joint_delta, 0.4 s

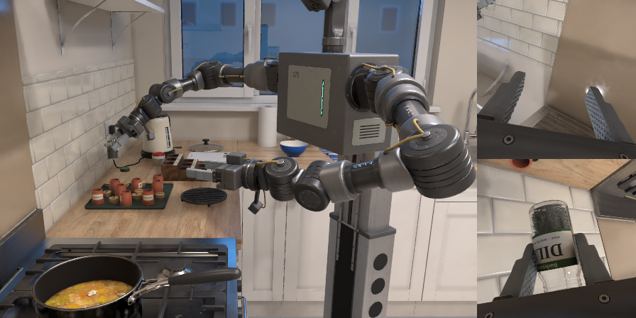R joints 83 76 -98 95 -23 -3 88, 629 -497 1132, 76 25 -61, -31 95 0, 42. L joints 68 62 -101 124 21 -6 65, 531 156 1210, 60 -80 -4, 80 60 0, 70. Torso joints 899. Base. Camera 875 1074 1496, -42 -87 -26, -90 43 1

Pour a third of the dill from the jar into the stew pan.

R501497501501498496502491 L499504500501501503499500 B500500615
